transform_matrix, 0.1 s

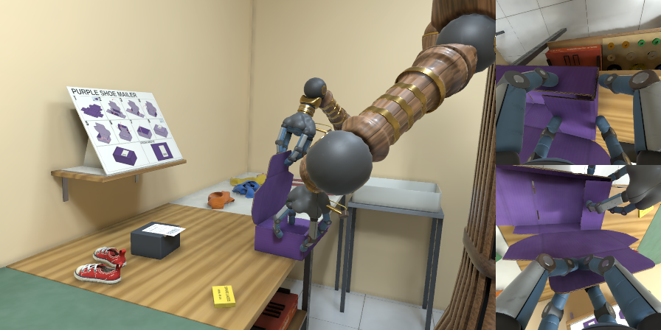R 570 -66 286, 25 33 -91, 66 63 41, 3, tips 0 -11 177, 10 0 178, -1 11 178, -10 1 178. L 475 82 79, 30 -28 -91, -53 74 -40, 99, tips 0 59 179, 60 1 179, 0 -60 179, -60 1 179. Base. Camera 206 1184 471, 37 -91 -16, -92 -38 3
right matrix: -0.708 0.662 0.247 0.570 0.704 0.630 0.328 -0.066 0.061 0.406 -0.912 0.286; gripper: 0.003; thumb: 0.000 -0.011 0.177; index: 0.010 0.000 0.178; middle: -0.001 0.011 0.178; ring: -0.010 0.001 0.178
left matrix: -0.791 -0.534 0.299 0.475 -0.608 0.744 -0.277 0.082 -0.075 -0.400 -0.913 0.079; gripper: 0.099; thumb: 0.000 0.059 0.179; index: 0.060 0.001 0.179; middle: 0.000 -0.060 0.179; ring: -0.060 0.001 0.179
base: 0.000 0.000 0.000

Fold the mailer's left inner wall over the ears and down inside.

right matrix: -0.708 0.662 0.248 0.570 0.704 0.630 0.329 -0.066 0.061 0.407 -0.911 0.286; gripper: 0.000; thumb: 0.002 0.012 0.161; index: -0.020 0.011 0.155; middle: -0.002 -0.029 0.144; ring: 0.029 -0.001 0.146
left matrix: -0.791 -0.535 0.297 0.475 -0.608 0.745 -0.275 0.081 -0.074 -0.399 -0.914 0.079; gripper: 0.095; thumb: 0.000 0.060 0.179; index: 0.056 0.000 0.179; middle: -0.001 -0.056 0.179; ring: -0.056 0.000 0.179
